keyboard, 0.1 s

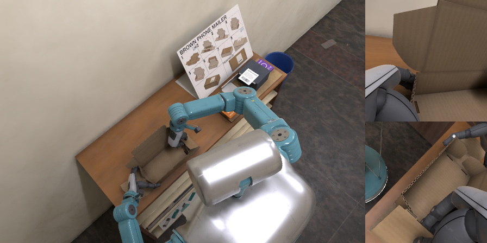R -64 1152 520, 36 88 31, -66 48 -58, 0, tips 15 38 124, 21 52 125, 3 51 126. L -217 1193 376, 66 57 49, 66 -13 -74, 96, tips 14 16 120, 21 -114 119, 6 -114 122. Base. Camera 1223, -5 88 47, 100 6 0

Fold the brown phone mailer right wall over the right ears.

-
